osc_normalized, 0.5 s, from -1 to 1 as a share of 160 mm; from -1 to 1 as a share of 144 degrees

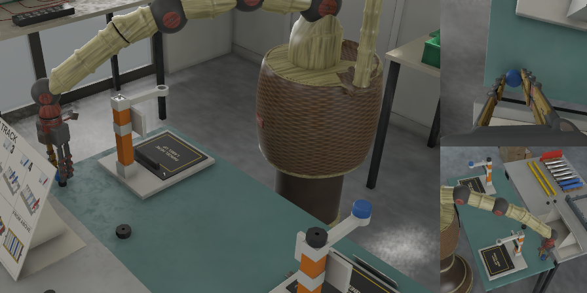R 840 -50 53, 0 0 -100, -64 77 0, 37. Base. Camera 757 1409 1050, -24 -80 -55, -96 28 1

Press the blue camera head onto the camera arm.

[-0.006, -0.003, 0.486, 0.000, -0.001, -0.007, 1.00, 0.000, 0.000, 0.000]
